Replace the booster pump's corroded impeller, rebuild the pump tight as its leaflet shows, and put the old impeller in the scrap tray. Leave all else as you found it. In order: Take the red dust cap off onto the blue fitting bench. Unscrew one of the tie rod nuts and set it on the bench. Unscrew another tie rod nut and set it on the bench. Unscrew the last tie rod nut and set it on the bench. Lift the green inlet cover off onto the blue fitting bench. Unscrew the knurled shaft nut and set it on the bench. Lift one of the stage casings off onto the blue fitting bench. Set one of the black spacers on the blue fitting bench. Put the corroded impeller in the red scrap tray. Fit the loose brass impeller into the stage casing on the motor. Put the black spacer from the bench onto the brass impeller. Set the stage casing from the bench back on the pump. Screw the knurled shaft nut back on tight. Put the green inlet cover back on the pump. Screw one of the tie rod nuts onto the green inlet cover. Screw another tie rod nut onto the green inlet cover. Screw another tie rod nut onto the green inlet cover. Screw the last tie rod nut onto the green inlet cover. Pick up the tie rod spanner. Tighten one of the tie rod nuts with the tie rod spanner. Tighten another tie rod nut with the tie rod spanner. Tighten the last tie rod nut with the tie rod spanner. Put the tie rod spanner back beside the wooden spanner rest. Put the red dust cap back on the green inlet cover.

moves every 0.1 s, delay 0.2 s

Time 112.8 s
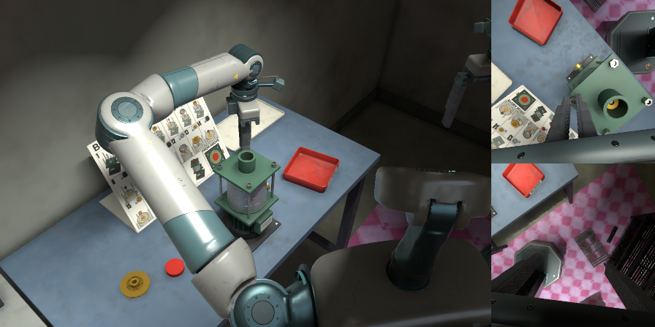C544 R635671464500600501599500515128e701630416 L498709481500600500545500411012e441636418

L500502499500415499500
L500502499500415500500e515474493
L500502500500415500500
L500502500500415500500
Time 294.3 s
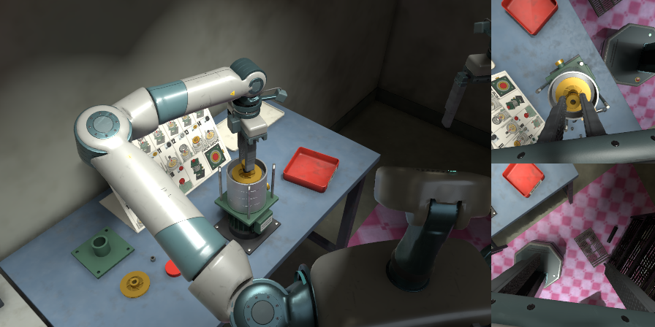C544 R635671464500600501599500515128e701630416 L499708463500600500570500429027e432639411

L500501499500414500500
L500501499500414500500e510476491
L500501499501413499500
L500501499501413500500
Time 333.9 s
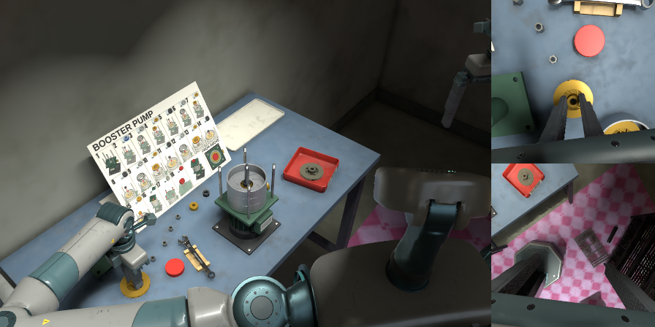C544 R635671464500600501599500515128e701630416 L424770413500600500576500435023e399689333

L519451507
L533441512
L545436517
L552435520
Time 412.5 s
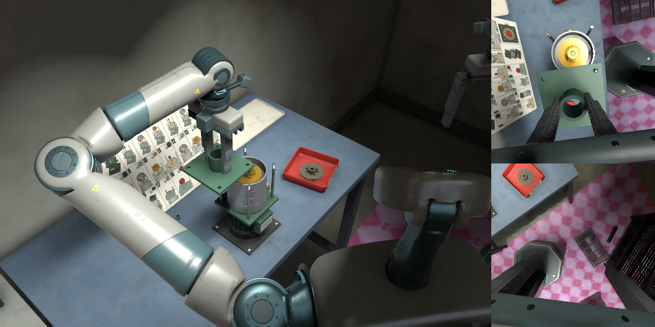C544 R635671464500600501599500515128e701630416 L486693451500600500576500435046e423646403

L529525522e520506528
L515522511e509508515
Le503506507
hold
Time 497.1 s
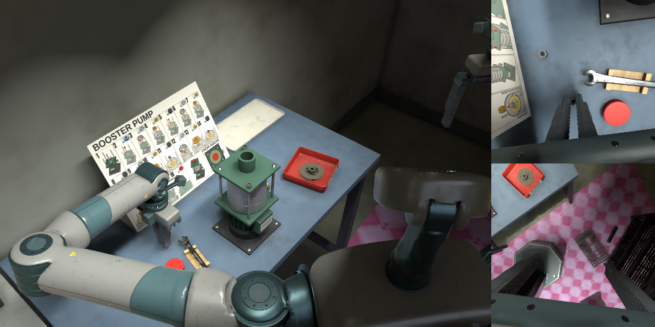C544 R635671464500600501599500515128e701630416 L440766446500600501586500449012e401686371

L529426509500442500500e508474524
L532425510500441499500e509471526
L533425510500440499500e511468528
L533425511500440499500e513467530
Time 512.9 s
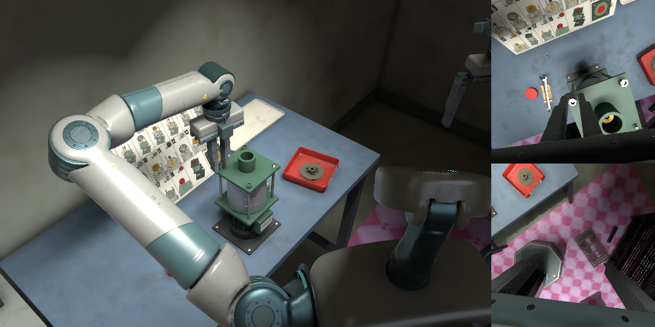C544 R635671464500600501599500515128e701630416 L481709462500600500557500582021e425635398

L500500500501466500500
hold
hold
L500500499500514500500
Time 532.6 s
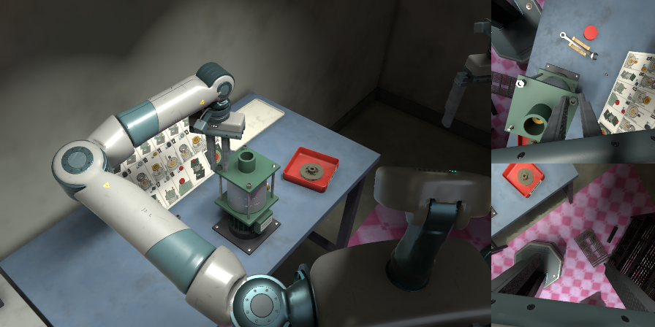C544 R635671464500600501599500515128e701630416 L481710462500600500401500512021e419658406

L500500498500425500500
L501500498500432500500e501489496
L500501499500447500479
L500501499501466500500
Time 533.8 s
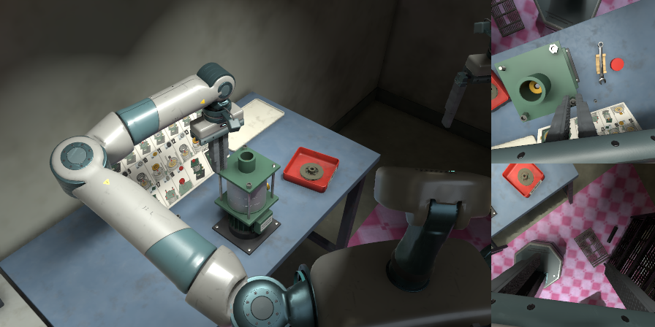C544 R635671464500600501599500515128e701630416 L481710461500600500410500456012e420654405

L500501500500521500500
hold
hold
hold
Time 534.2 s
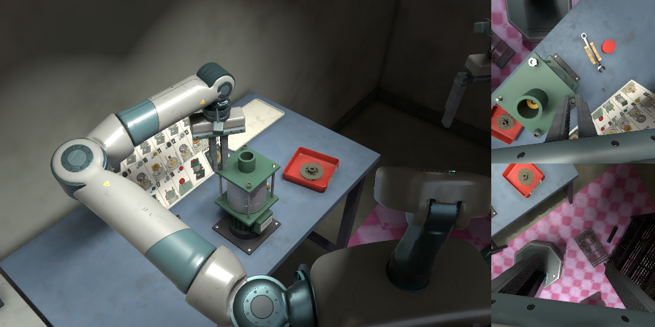C544 R635671464500600501599500515128e701630416 L481710461500600500403500477012e420656405

hold
L501501500501501500512
hold
hold
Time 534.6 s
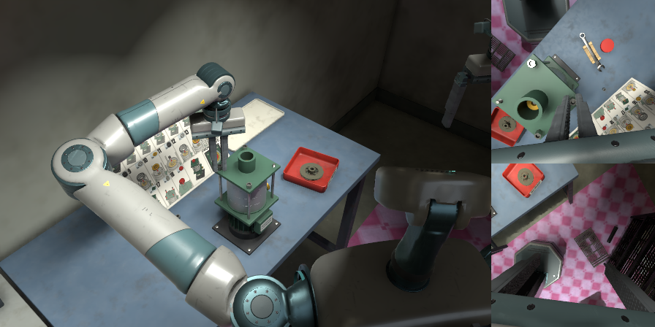C544 R635671464500600501599500515128e701630416 L481710462500600500402500478024e420656405

hold
L500500498
hold
hold
L500489499500498500500
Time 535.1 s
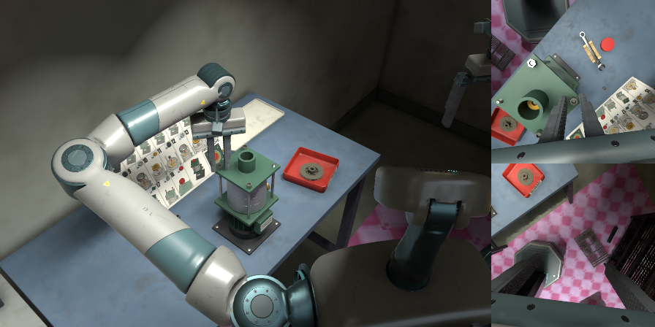C544 R635671464500600501599500515128e701630416 L481710462500600501402500479024e420656405

L498479502500495500500
L492470514500487500500e507484502
L483470530500480500500e511483507
L474478547500475500500e515487514
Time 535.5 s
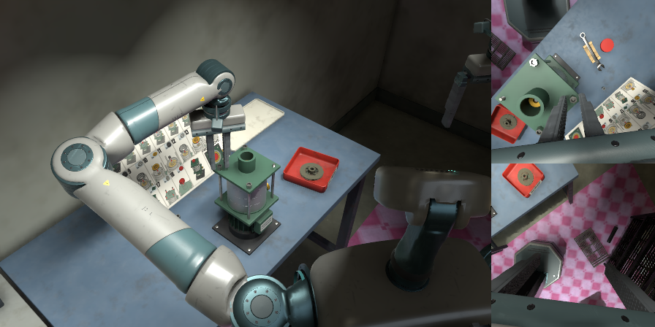C544 R635671464500600501599500515128e701630416 L481705463500600501403500475024e420654405

L467488560500472500500e518493520
L462495567500471500500e521497524
L459501567501470500500
L456511554501470500500
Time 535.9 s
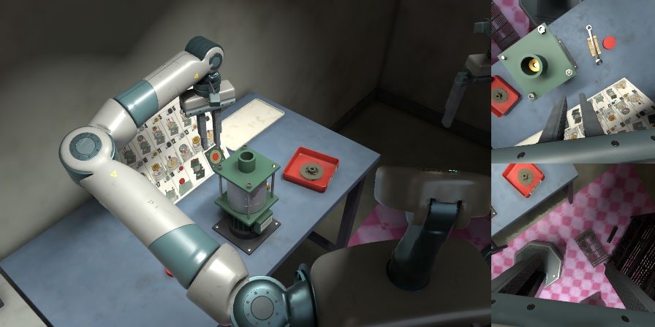C544 R635671464500600501599500515128e701630416 L471699481501600499416500446024e425651410

L456524536501471501500
L460542511501471501500
L468557491501471501500
L475569477501470501500
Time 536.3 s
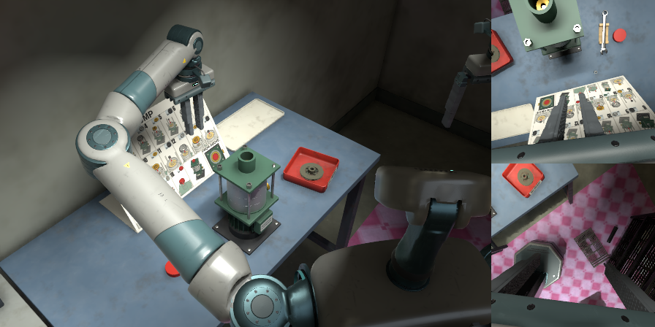C544 R635671464500600501599500515128e701630416 L460704492501600499433500426024e428654415

L481573471501470500500e469531472
L483575468501471500500e471530471
L485575468500471500500
L485576467500471500500
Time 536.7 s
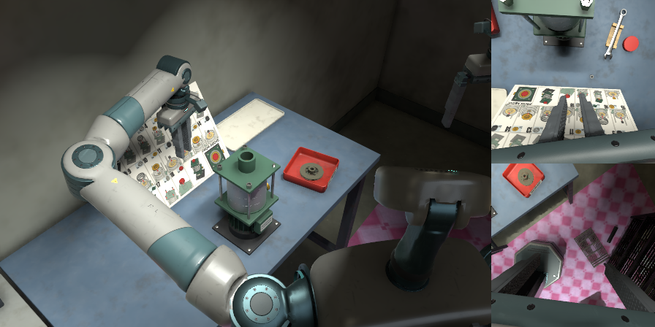C544 R635671464500600501599500515128e701630416 L452728484500600501462500407024e419663407

L485576468500471499500
L486575470500471499500
L488572473500471499500
L492564480500473500500e491523487
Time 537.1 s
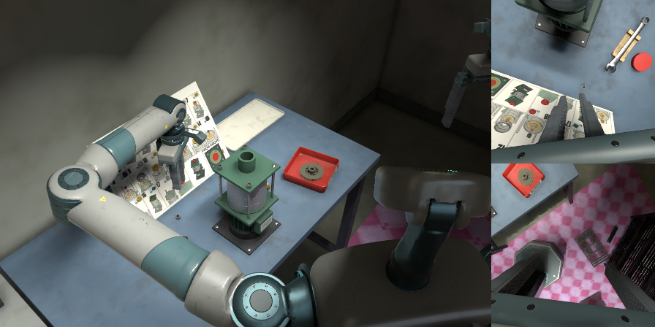C544 R635671464500600501599500515128e701630416 L448748476500600500488500401024e412673399

L495553487500476500500
L498535494500483500500
hold
L500509498
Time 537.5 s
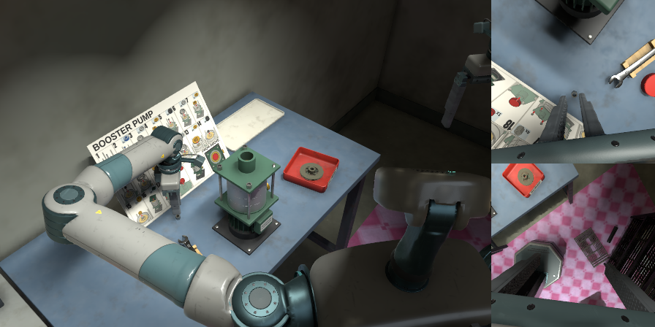C544 R635671464500600501599500515128e700630416 L446765471500600500514500401024e410680396

hold
hold
hold
L501507499501498500500
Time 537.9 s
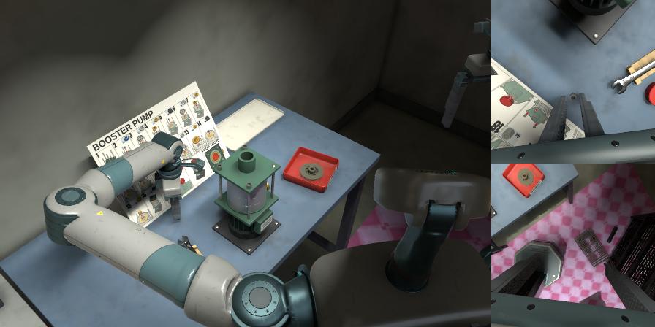C544 R635671464500600501599500515128e700630416 L446767471500600500518500402024e410680396

L501512499501497500500
L501515499
L500513499
L500509499
L500506500
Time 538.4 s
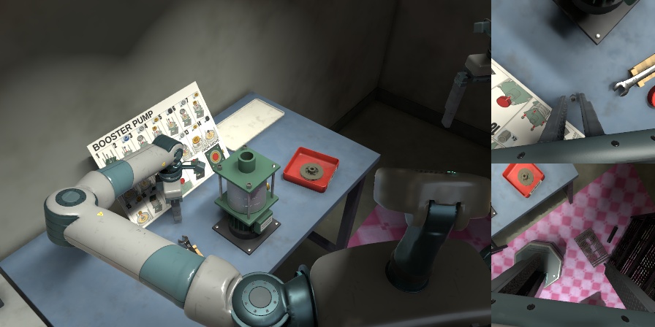C544 R635671464500600501599500515128e700630416 L446771471500600501520501402024e410682397

hold
hold
hold
L500500499500500500476
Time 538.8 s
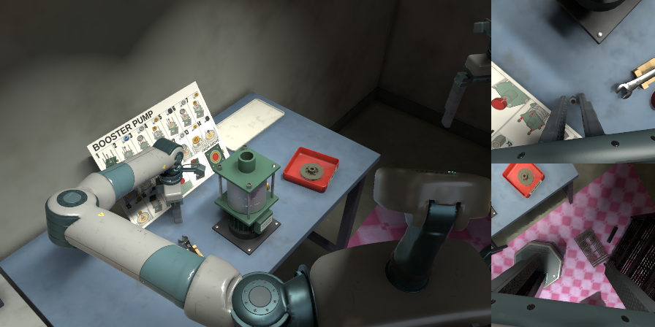C544 R635671464500600501599500515128e700630416 L446772471500600501520501402024e410683397

hold
hold
hold
hold
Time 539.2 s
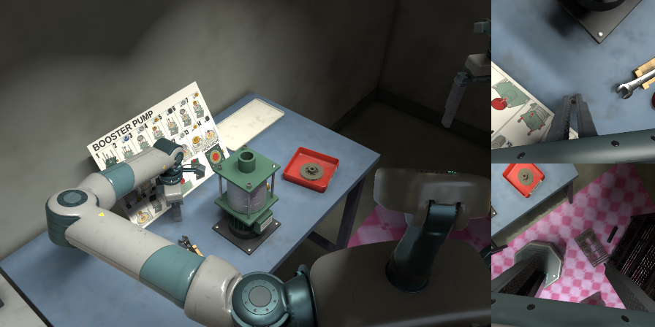C544 R635671464500600501599500515128e700630416 L446772471500600501520501402012e410683397

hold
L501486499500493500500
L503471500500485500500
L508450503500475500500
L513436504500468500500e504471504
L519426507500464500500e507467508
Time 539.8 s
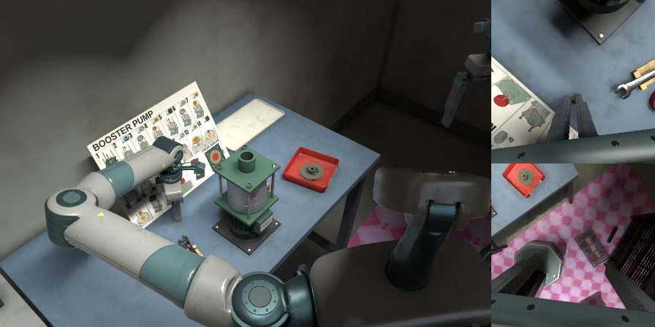C544 R635671464500600501599500515128e700630416 L446767471500600501528501404012e410680396

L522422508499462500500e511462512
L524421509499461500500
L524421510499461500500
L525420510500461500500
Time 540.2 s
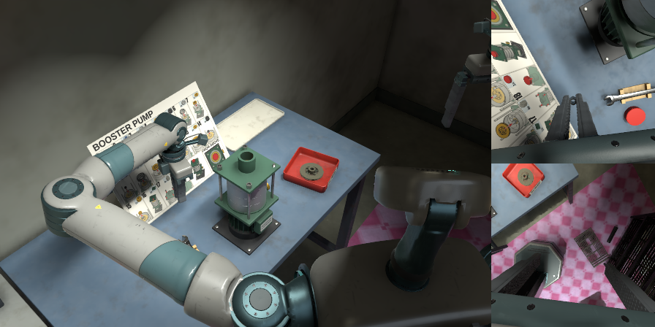C544 R635671464500600501599500515128e701630416 L452743474500600501565501424013e412670399

L525420510500461500500
L526420509500460500500e522458515
L528421509500460500500e526455516
L534425508500460500500e530453517
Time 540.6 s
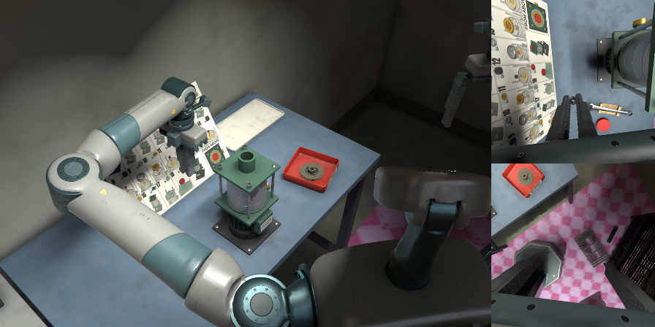C544 R635671464500600501599500515128e701630416 L460719477500600500590500456012e418659404

L542430507500461500500
L554443503500461500500
L565458499500461500500
L574476493500461500500
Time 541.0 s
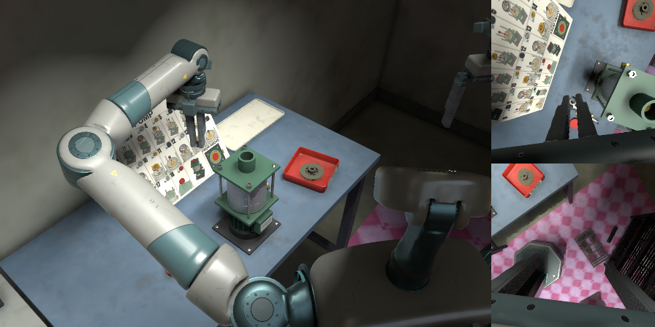C544 R635671464500600501599500515128e701630416 L469699480500600500600500491012e427645409

L578490486500461499500e535471518
L579502477500461499500
L576509469500460499500
L570517462500460499500
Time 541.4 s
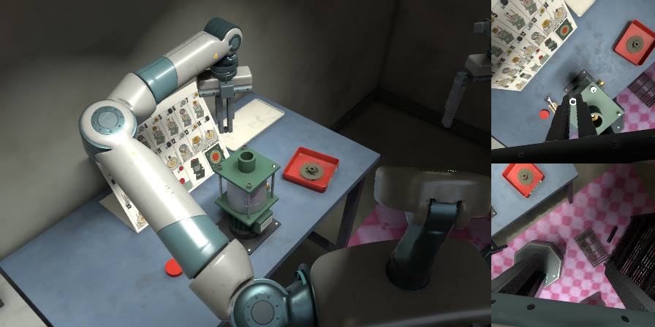C544 R635671464500600501599500515128e701630416 L494691477499600500593500536012e438636415

L561524461500461499500
L545532468500463499500
L528535478500467499500
L514528488500477499500
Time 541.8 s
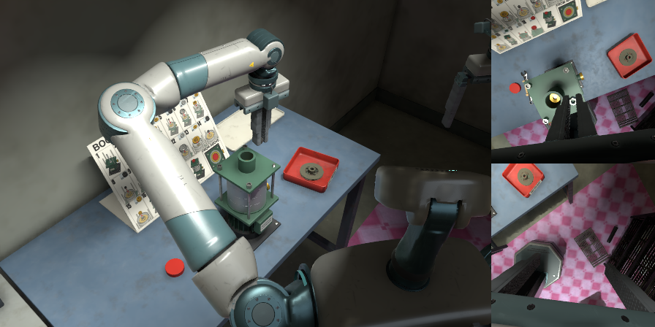C544 R635671464500600501599500515128e701630416 L514697467499600501572500570012e445630417

L505518494
L502508497500494499500
L500503498
hold
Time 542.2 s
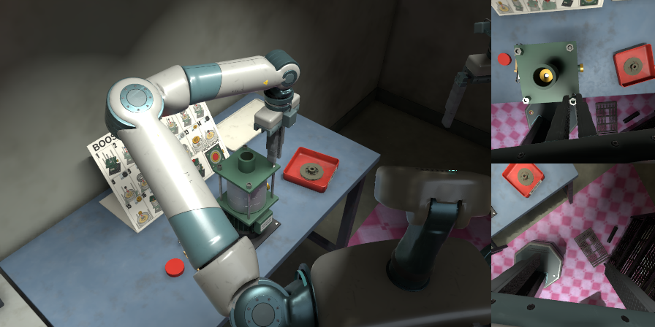C544 R635671464500600501599500515128e701630416 L517704464500600501557500582012e446630418

hold
L499506500e501499500
L499510500
L500513500
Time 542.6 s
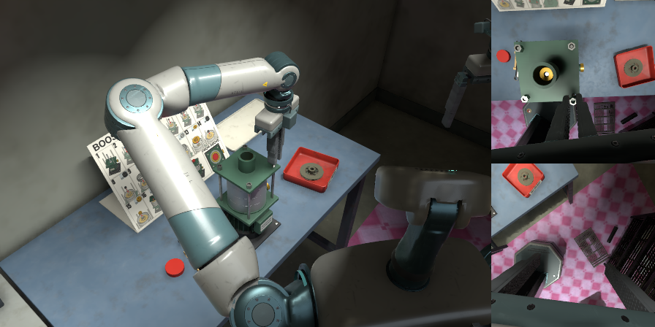C544 R635671464500600501599500515128e701630416 L517704464500600500556500583012e446630418

L500512500
L500510500
hold
hold
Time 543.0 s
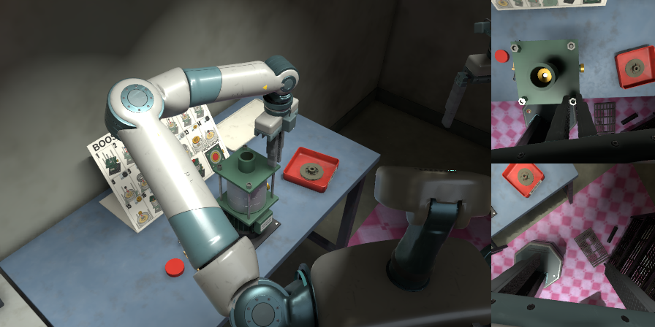C544 R635671464500600501599500515128e701630416 L517707465500600500556500583012e446631419

hold
hold
L499503500500525500500
L499503500500550500500
L499503500500572500500
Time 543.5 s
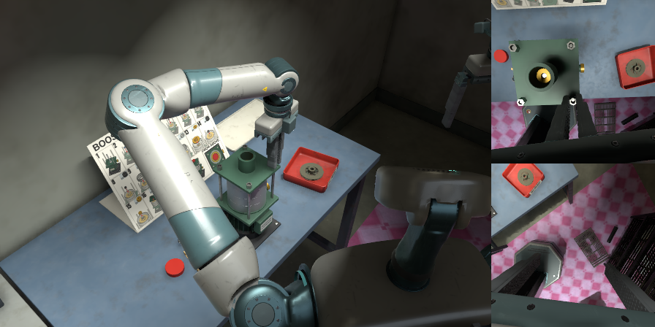C544 R635671464500600501599500515128e701630416 L517708464500600500558500581012e446631419

L499503500500581500500e492524509
L499503500501585500500
L499503500501586500500
L500503500501587500500
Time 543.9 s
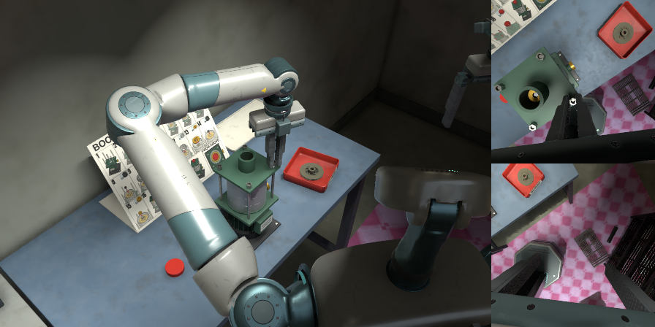C544 R635671464500600501599500515128e701630416 L517708464500600500600500507012e444638422

L500503500500587500500e496523509
L500503500500586500500
L500503500500584500500
L500503500500583500500
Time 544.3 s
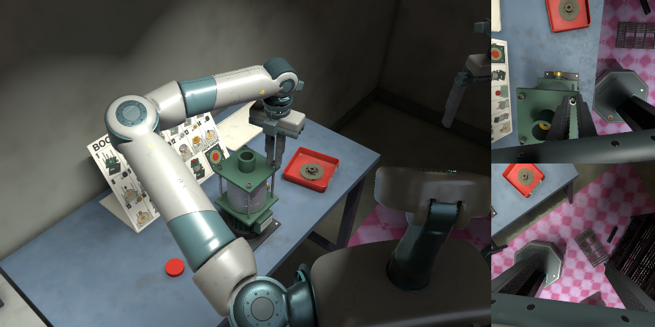C544 R635671464500600501599500515128e701630416 L517708464500600500576500435012e442645424

L500503500500583500500e498520508
L500502499500583500500
L500502499501583500500
L500502499501583500500
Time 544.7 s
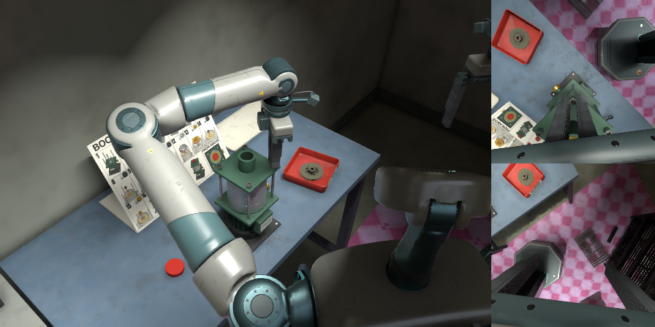C544 R635671464500600501599500515128e701630416 L517708465500600500500500400012e442651427

L500502499500583500500e501518507
L500502499500583500500
L500502499500583501500
L500502499501583501500e501517506
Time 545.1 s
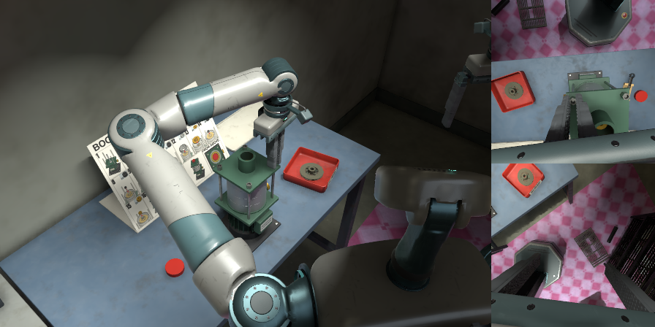C544 R635671464500600501599500515128e701630416 L517708465500600500425500434012e442657429

L500502499501583501500
L500502499500583500500
L500502499500583501500e502516506
L499502499500576501500
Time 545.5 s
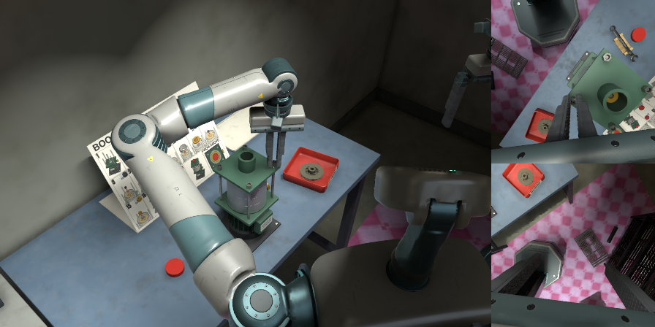C544 R635671464500600501599500515128e701630416 L517708465500600501401500513012e442662431

L499502499500560501500e500500500
L499502499500541500500e500494498
L499502499500523500500
hold
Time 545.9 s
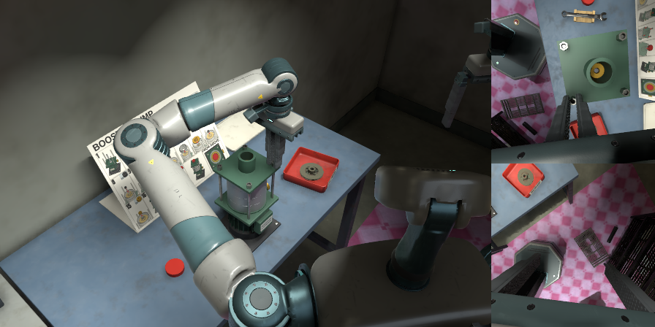C544 R635671464500600501599500515128e701630416 L517708465500600500432500573012e442664431

hold
hold
hold
hold
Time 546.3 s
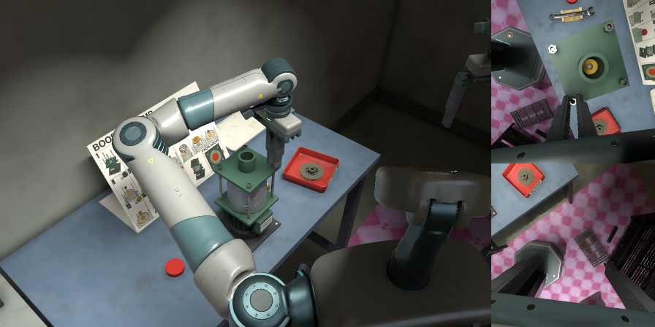C544 R635671464500600501599500515128e701630416 L517708465500600500439500579012e442663431

L499502499500500500510
L499502499500500500509
hold
hold
L500500499500492500500e500489497
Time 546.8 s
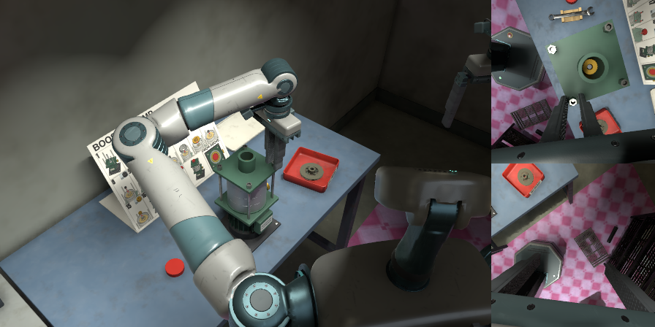C544 R635671464500600501599500515128e701630416 L517709465500600500439500579021e442663431

L500500499500470500500
L500500499500447500500
L500500499500430500500e500481494
L500500499500422500500
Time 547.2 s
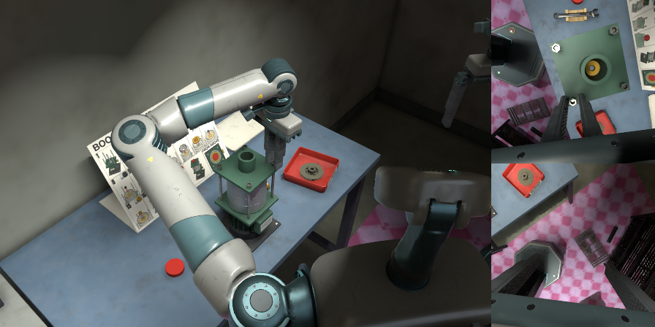C544 R635671464500600501599500515128e701630416 L517709465500600500418500557021e442660430

L500500499500419500500
L500500499500418499500e500481493
L500501499500418499500
L499500499500417499500
